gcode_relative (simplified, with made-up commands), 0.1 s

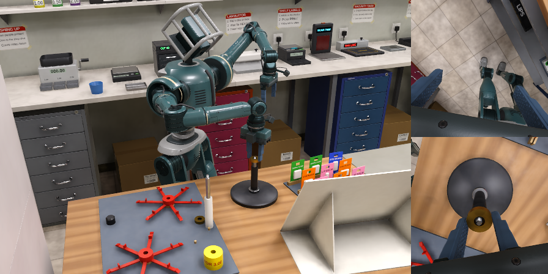R 490 -236 182, -1 0 -100, 100 -7 -1, 38. L 328 257 244, 0 0 -100, 0 -100 0, 110. Base. Camera 1074 -1483 907, -49 76 -42, 85 53 -3

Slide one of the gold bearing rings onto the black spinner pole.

T1 G91 G1 X-0.1 Y0.0 Z-9.6 A0.0 B0.0 C0.0 S1.0
